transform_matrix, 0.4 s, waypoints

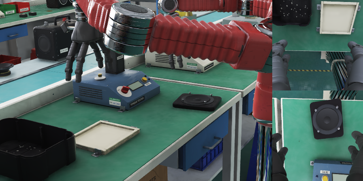R 529 -267 163, -30 -5 -95, -7 100 -3, 126, tips 18 -84 139, 18 80 142, -18 80 142, -18 -80 142. L 525 336 276, 0 0 -100, 0 -100 0, 126, tips 18 74 147, 18 -74 147, -18 -74 147, -18 74 147. Camera -302 1320 624, 53 -79 -31, -83 -55 -4
right matrix: -0.953 -0.069 -0.296 0.529 -0.056 0.997 -0.053 -0.267 0.298 -0.034 -0.954 0.163; gripper: 0.126; thumb: 0.018 -0.084 0.139; index: 0.018 0.080 0.142; middle: -0.018 0.080 0.142; ring: -0.018 -0.080 0.142
left matrix: 1.000 -0.001 0.000 0.525 -0.001 -1.000 -0.004 0.336 0.000 0.004 -1.000 0.276; gripper: 0.126; thumb: 0.018 0.074 0.147; index: 0.018 -0.074 0.147; middle: -0.018 -0.074 0.147; ring: -0.018 0.074 0.147

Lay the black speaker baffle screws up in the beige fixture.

right matrix: -0.831 -0.123 -0.542 0.488 -0.088 0.992 -0.092 -0.240 0.549 -0.029 -0.835 0.136; thumb: 0.018 -0.088 0.138; index: 0.018 0.088 0.138; middle: -0.018 0.088 0.138; ring: -0.018 -0.088 0.138
left matrix: 1.000 0.000 -0.001 0.517 0.000 -1.000 -0.001 0.382 -0.001 0.001 -1.000 0.276
